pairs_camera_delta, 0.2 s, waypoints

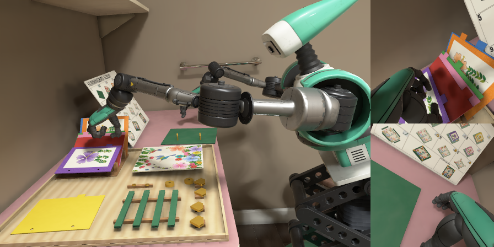R 45 -39 1403, 8 96 27, -96 0 29, 96, tips 15 -10 124, 21 104 125, 4 104 125, -12 104 122, -28 103 103. L -260 52 1030, 7 89 44, 100 -4 -7, 16, tips 17 -25 107, 17 -69 108, 6 -43 74, -10 -40 66, -22 -39 59. Base. Camera 385, -7 -96 -26

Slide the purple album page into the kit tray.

R: position x=+0 y=+0 z=+0 rotation rx=-0.6 ry=+0.1 rz=-0.3 thumb thumb_x=+1 thumb_y=-1 thumb_z=+0 index index_x=+0 index_y=+0 index_z=+0 middle middle_x=+0 middle_y=+0 middle_z=+0 ring ring_x=+0 ring_y=+0 ring_z=+0 little little_x=+0 little_y=+1 little_z=-1 | L: position x=+2 y=+20 z=+21 rotation rx=-0.6 ry=-0.1 rz=+0.8 grip=+1 thumb thumb_x=+1 thumb_y=+1 thumb_z=+0 index index_x=+0 index_y=+0 index_z=+0 middle middle_x=+0 middle_y=+0 middle_z=+0 ring ring_x=+0 ring_y=+0 ring_z=+0 little little_x=+0 little_y=+0 little_z=+0 | base forward=+0 left=+0 turn_left=+0.0
